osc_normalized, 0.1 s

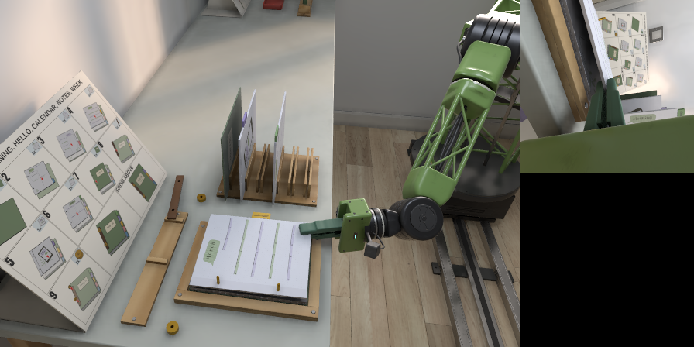R 1311 180 38, 84 -54 -4, 6 2 100, 3. Base. Camera 1727 563 659, -49 -59 -64, -77 64 1

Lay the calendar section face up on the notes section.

[0.000, 0.000, 0.000, 0.000, 0.000, 0.000, 0.75, 0.000, 0.000, 0.000]
